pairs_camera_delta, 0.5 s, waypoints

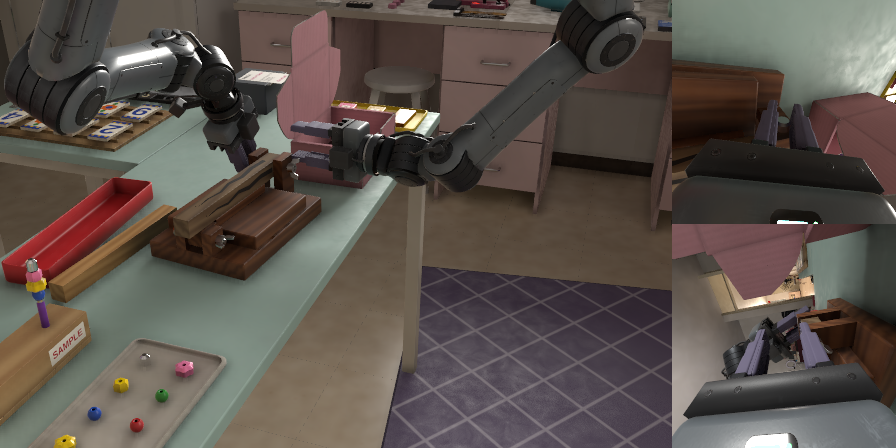R -62 -143 1332, -90 -20 40, 1 88 47, 44. L -161 -113 1378, 19 62 76, 39 -76 51, 21. Base. Camera 624, -1 -88 -47

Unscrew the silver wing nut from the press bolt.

R: position x=-11 y=+10 z=-19 rotation rx=+0.0 ry=-0.1 rz=+0.1 grip=-1 | L: position x=+0 y=+0 z=+0 rotation rx=-0.1 ry=-0.2 rz=-0.1 grip=-21 | base forward=+0 left=+0 turn_left=+0.0
